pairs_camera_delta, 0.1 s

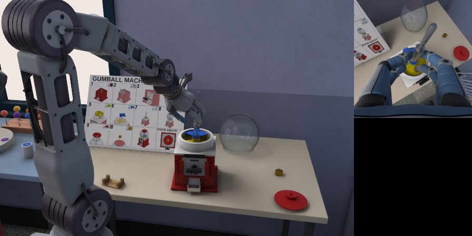R 52 -3 1168, 42 50 76, 79 21 -57, 9, tips 18 -6 146, 18 19 148, -18 24 146, -18 -24 147. Base. Camera 728, -1 -91 -41

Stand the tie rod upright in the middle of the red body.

position x=-1 y=+2 z=+1 rotation rx=-0.3 ry=+0.4 rz=-0.9 grip=-9 thumb thumb_x=+0 thumb_y=+13 thumb_z=-7 index index_x=+0 index_y=-19 index_z=-6 middle middle_x=+0 middle_y=+0 middle_z=+1 ring ring_x=+0 ring_y=+1 ring_z=+0 | base forward=+0 left=+0 turn_left=+0.0
